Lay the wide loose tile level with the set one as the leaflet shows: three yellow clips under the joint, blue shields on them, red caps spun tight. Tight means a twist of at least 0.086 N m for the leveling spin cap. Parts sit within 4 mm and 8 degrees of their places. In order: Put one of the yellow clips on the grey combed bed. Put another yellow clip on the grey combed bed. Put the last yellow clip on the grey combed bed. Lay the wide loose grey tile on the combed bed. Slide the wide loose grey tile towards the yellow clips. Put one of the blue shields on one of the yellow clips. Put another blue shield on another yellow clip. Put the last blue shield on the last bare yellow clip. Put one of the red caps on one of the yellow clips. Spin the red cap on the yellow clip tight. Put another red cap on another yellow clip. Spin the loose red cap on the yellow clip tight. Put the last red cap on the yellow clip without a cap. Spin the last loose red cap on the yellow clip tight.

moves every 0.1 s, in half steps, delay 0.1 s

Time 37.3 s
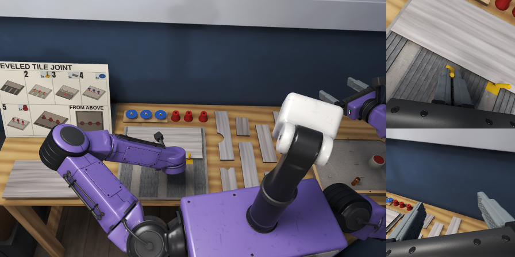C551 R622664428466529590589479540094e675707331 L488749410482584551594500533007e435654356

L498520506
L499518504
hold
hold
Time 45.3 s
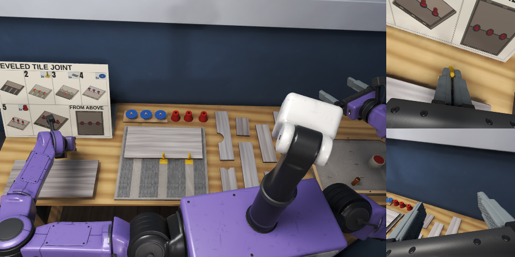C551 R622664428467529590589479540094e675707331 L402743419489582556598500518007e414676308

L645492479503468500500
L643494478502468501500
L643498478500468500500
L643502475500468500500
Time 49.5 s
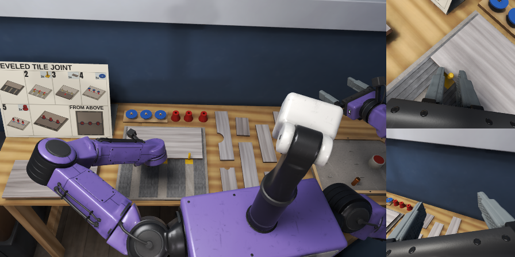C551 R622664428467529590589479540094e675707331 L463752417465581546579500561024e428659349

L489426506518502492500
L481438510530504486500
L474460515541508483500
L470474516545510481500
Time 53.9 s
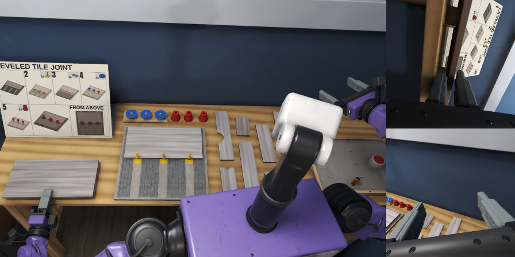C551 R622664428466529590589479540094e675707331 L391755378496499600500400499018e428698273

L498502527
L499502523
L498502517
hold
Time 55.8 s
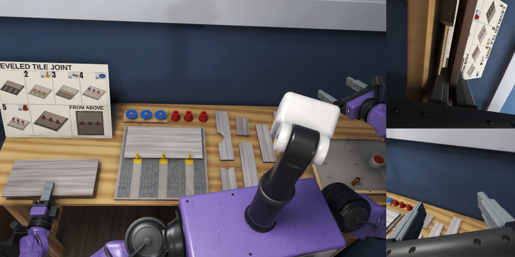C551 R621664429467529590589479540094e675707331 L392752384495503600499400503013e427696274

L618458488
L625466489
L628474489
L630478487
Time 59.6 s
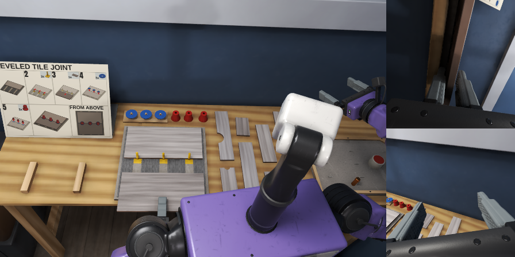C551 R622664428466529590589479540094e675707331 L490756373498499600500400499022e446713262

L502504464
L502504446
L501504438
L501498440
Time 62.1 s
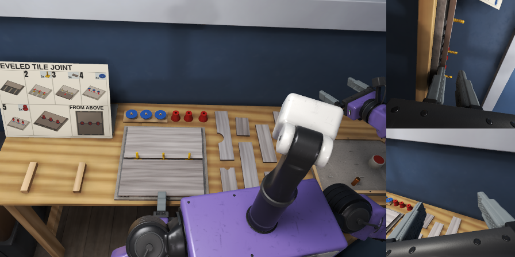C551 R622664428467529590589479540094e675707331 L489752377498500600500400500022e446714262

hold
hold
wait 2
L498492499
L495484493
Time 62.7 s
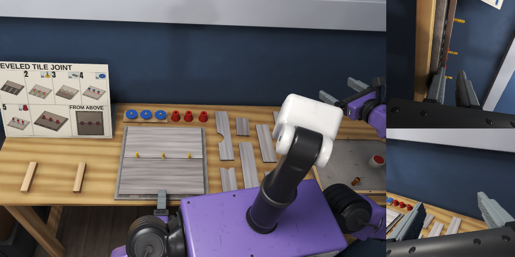C551 R622663428466529590589479540094e675707331 L489752378498500600500400500022e445715264

L478464505500502503500
L460446521502506507503
L455440546501512520500
L461444564501520530505
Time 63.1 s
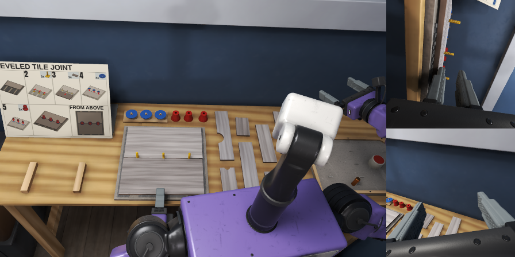C551 R622664428466529590589479540094e675707331 L487748379499500600501400500024e442711263

L470452572501526538500e437468551
L476454574500528543503e435466560
L479460574499530544500
L480464572499528544504
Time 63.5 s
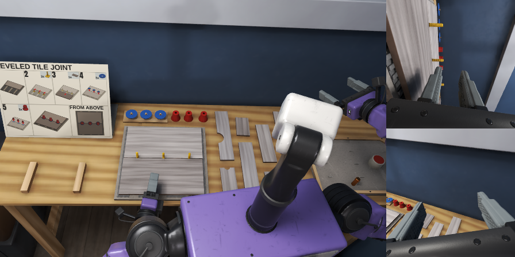C551 R622664428467529590589479540094e675707331 L481740389511500599518402498032e433706270

L481468571499528544500
L481472568499528544504
L484476565498528546500
L485482564495528546503
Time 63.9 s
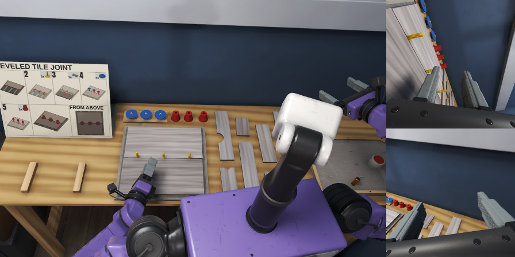C551 R622664428467529590589479540094e675707331 L478735400525505597540409494040e424700280

L488488560495528546500
L489492559495528546504
L492498559495528546500
L492502559493526544505
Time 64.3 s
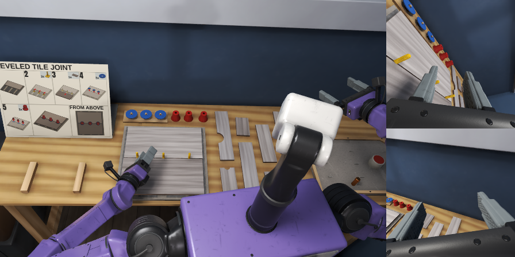C551 R622664428467529590589479540094e675707331 L476733410537515592560421488047e418692292

L494508559493526544500
L494512559492526546504
L497516561492528546500
L498518564491528545504
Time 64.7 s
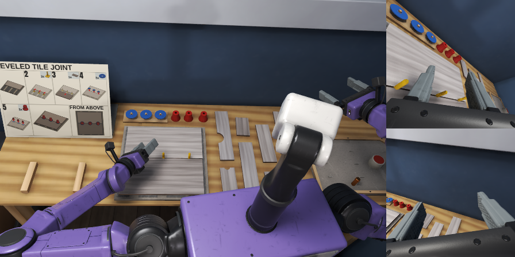C551 R622664428467529590589479540094e675707331 L475733419545527585575436481056e414681306

L499520568491528545500e515428611
L501522569492528543504e531406627
L500522574492530543500e556380646
L500520579492530543500e584366654
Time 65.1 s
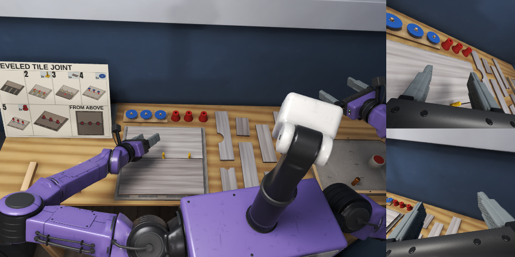C551 R622663428467529590589479540094e675707331 L475736429549542576584455471064e416670323

L499518584491530545500
L501518591492530543500
L502516596492530543500
L502514602493532542503
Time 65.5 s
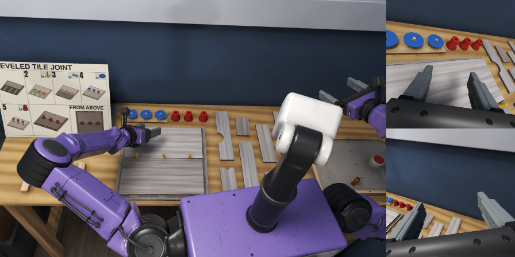C551 R622664428467529590589479540094e675707331 L475740441549556566587473458064e430651347

L502512608495532543500
L505516610496532541500
L515528605496528536500
L523540593496522529500
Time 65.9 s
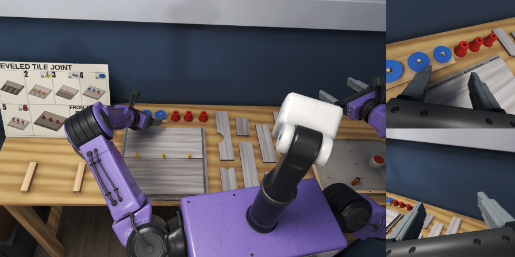C551 R622664428467529590589479540094e675707331 L475742458546569556582491444067e452646366

L520536565
L514524536
hold
L500502503
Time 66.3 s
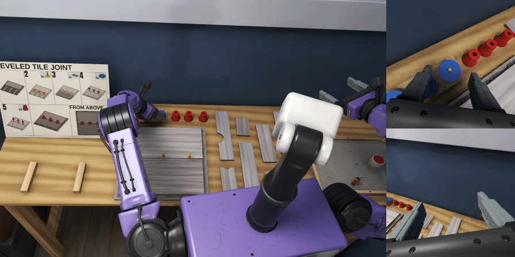C551 R622664428467529590589479540094e675707331 L479747470542575550577499436067e464654376

hold
hold
L511518512500500500492
L519534521499500502490
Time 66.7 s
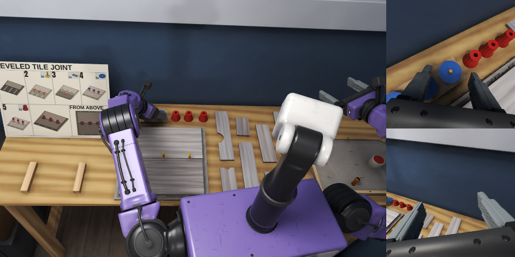C551 R622664428467529590589479540094e675707331 L479747470542575551577500436067e465655376

L526544528
L523542528
L516530519
hold
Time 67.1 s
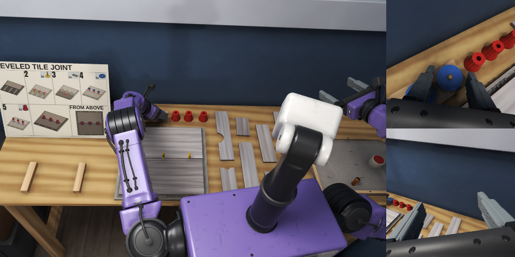C551 R622664428467529590589479540094e675707331 L482753474542576550577500436057e467661379

hold
L500500500503500500486
hold
hold
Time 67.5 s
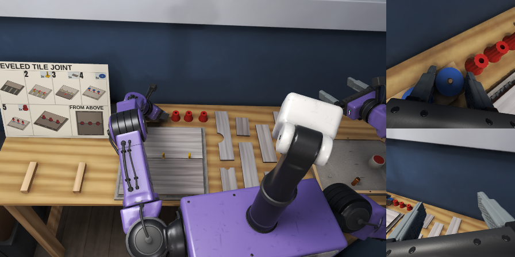C551 R622664428467529590589479540094e675707331 L483755475542576550577500436049e468663380

L502500501500500500500
L500500500500500500493
L500500500500500500504
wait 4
L500486500
L503468497
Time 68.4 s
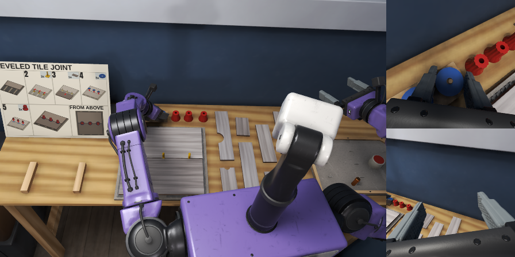C551 R622664428467529590589479540094e675707331 L483755475542575551577500436049e468663380

L511448481500498500500
L525438458500496500500
L541446427500492500500
L557460404498490499500
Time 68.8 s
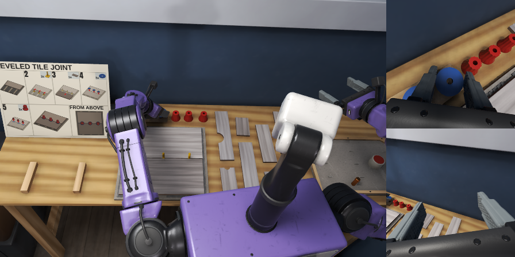C551 R622664428466529590589479540094e675707331 L484749473541575552578501437049e468657378

L564476386497488500500
L569482380497488500500
L569486377497488500500
L570488376498488499500
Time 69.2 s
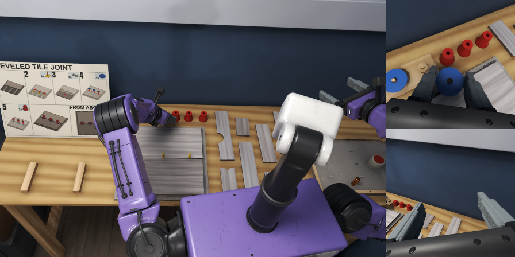C551 R622664428466529590589479540094e675707331 L493743458538575554582500442049e463642370

L570486376498488499500
L569484377500488500500
L566480380500488500500
L567484386500488500500
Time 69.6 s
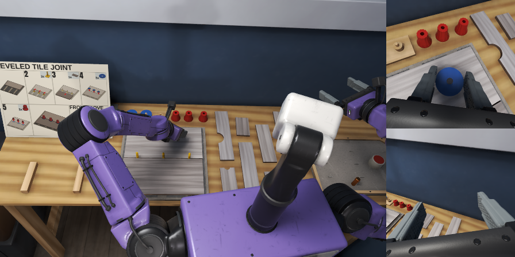C551 R622664428466529590589479540094e675707331 L503742439534576556586500448049e445644359

L557498404500490500500
L545516426500492500500
L528520453
hold
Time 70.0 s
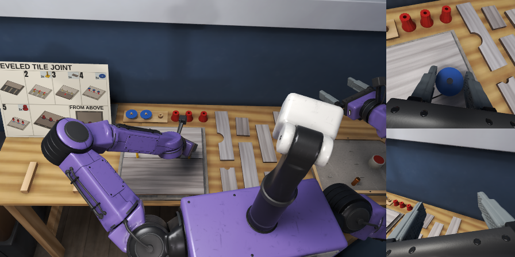C551 R622664428466529590589479540094e675707331 L512741422530576558588500453049e438649356

hold
hold
hold
hold
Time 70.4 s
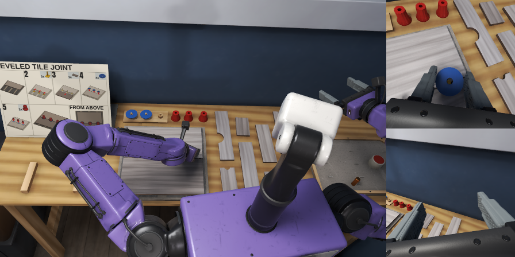C551 R622664428466529590589479540094e675707331 L514742420530576558589500454049e437651357

L500510500
L498520499
L498532499503500500500
L498540499
L500546500
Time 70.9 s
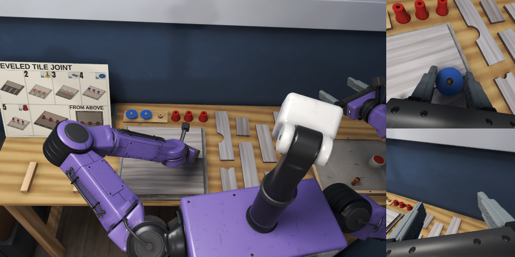C551 R622664428466529590589479540094e675707331 L514745419530576558589500454049e437653357

L500546500
L500534500
L500520500500500500514
L500506500500500500507
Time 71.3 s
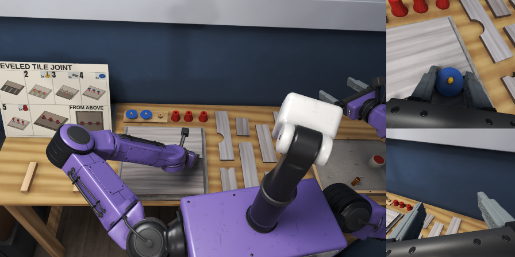C551 R622664428467529590589479540094e675707331 L514752419530575559589501454049e437659360

hold
hold
hold
hold
L500466500
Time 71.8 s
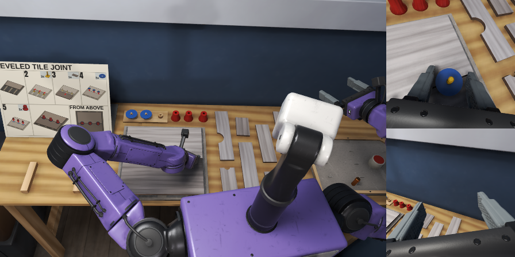C551 R622664428466529590589479540094e675707331 L514752419530575559589501454056e437660360

L496436505497500500500
L477424527493492505500
L453436555485482508503
L428462581478474513500
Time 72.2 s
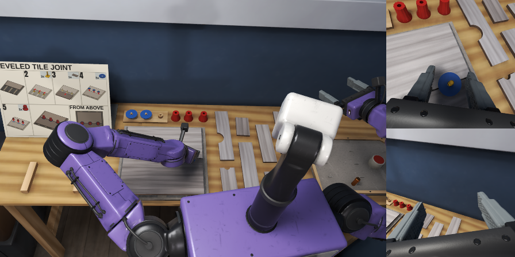C551 R622664428466529590589479540094e675707331 L512744421528576558589501455056e437654358

L409480596475472513503
L395494597475476513500
L385500594478484510500
L380504587482494506500
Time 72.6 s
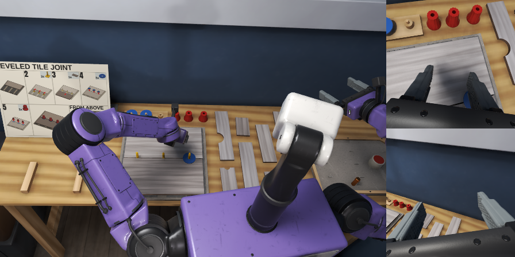C551 R622664428467529590589479540094e675707331 L499741435515585551595502468061e445643358

L377510582487502500504
L380510581495510496500
L381510583502516494500
L389504592512522492500
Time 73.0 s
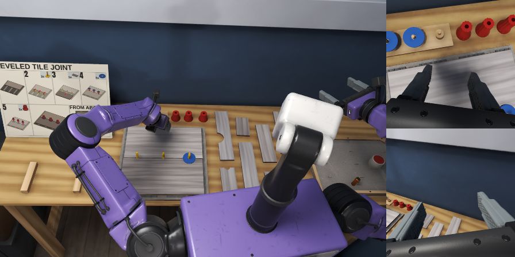C551 R622664428466529590589479540094e675707331 L481742448515588545594501467065e442649359

L398502600519524490500
L422514599522520490500
L449530590521516491500
L475532563515510495500
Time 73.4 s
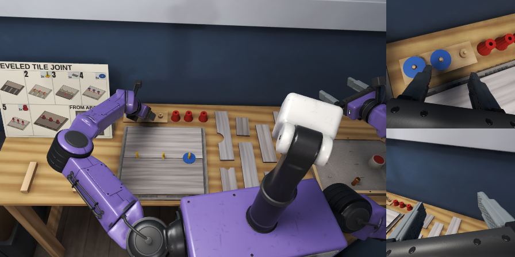C551 R622664428466529590589479540094e675707331 L466743463525583550590499456065e435664360

hold
hold
hold
hold
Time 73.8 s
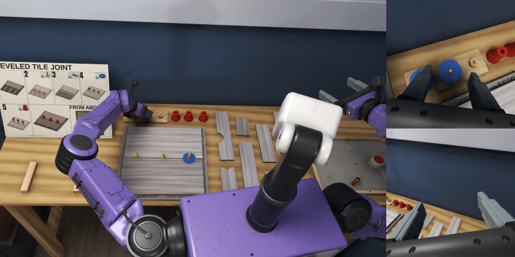C551 R622664428466529590589479540094e675707331 L464747470528580553588499453065e436672363

hold
L507520514500500500494
L515536526502498501491
L519548533
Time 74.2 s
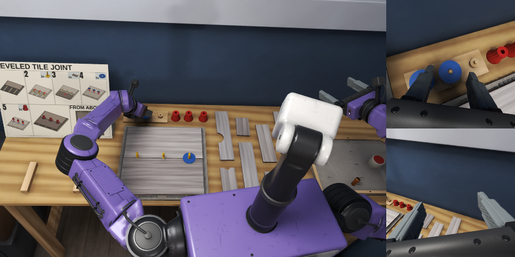C551 R622664428466529590589479540094e675707331 L464748470528580553588500453056e436673363

L518546531
L511532520
L506518511500500500500
hold
